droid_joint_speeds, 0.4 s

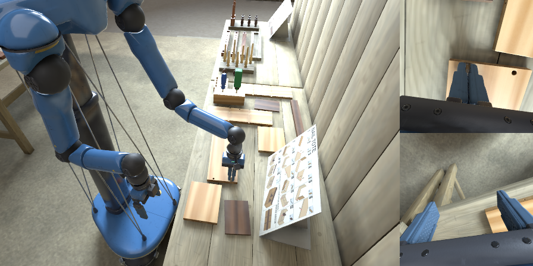R joints 5 -20 130 0 -103 -5, 324 -239 120, 13 -1 -99, 0 100 -1, 94. L joints -14 25 62 10 -82 113, 572 51 33, 4 -19 -98, -98 -18 -1, 6. Torso joints 717. Base. Camera 681 -659 993, -25 68 -69, 94 34 -1

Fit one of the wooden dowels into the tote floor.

[0.00, -0.03, 0.03, 0.00, 0.01, 0.00, 0.00, 0.00, -0.06, 0.20, 0.00, -0.13, 0.02, 0.79, 0.000, 0.000, 0.000, 0.000]
